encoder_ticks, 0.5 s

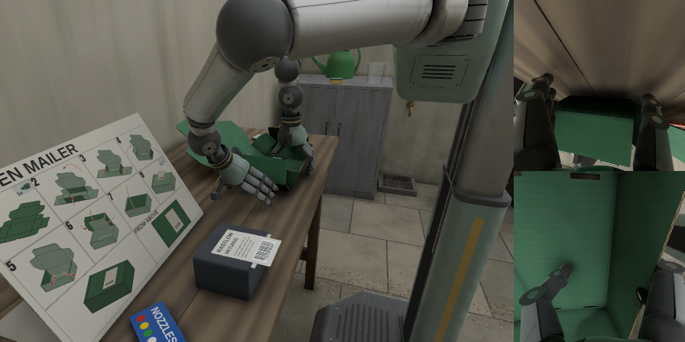R joints 88 14 -115 109 -65 -6 -3, 379 -29 23, -7 1 -100, -99 -11 7, 83, tips 0 -50 144, 23 51 147, 0 50 146, -23 51 146. L joints 87 48 -121 94 -42 29 -54, 458 172 33, -23 -55 -80, 96 -26 -10, 126, tips 0 76 145, 23 -74 147, 0 -74 147, -23 -74 147. Torso joints 822. Base. Camera 168 901 460, 31 -85 -43, -94 -34 -1
3047,2202,736,3284,1307,1981,2014,83,0,-50,144,23,51,147,0,50,146,-23,51,146,3038,2592,677,3122,1573,2380,1432,126,0,76,145,23,-74,147,0,-74,147,-23,-74,147,822,0,0,2048

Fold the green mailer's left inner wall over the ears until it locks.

3047,2210,718,3264,1323,2016,1882,87,0,-55,146,23,51,147,0,50,146,-23,50,146,3075,2378,604,2938,1508,2511,1246,126,0,76,145,23,-74,146,0,-74,147,-23,-74,147,821,0,0,2048
